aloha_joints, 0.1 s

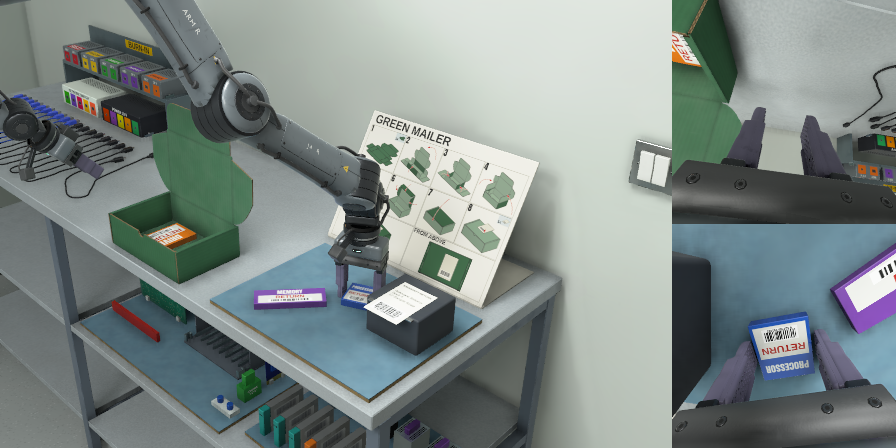R joints 9 24 2 43 -37 -48 9, 374 -463 873, 0 0 -100, -23 97 0, 64. L joints -34 28 -27 104 16 -23 19, 296 216 993, 67 -11 -73, 16 99 -1, 40. Torso joints 766. Base. Camera -709 -1158 1701, 73 51 -47, 57 -82 1
[-0.587, 0.491, -0.473, 1.822, 0.276, -0.400, 0.339, 0.43, 0.159, 0.425, 0.033, 0.756, -0.644, -0.840, 0.164, 0.68, 0.766, 0.000, 0.000, 0.000]

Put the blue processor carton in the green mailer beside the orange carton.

[-0.587, 0.491, -0.473, 1.823, 0.275, -0.400, 0.339, 0.43, 0.159, 0.425, 0.033, 0.756, -0.644, -0.840, 0.164, 0.65, 0.766, 0.000, 0.000, 0.000]
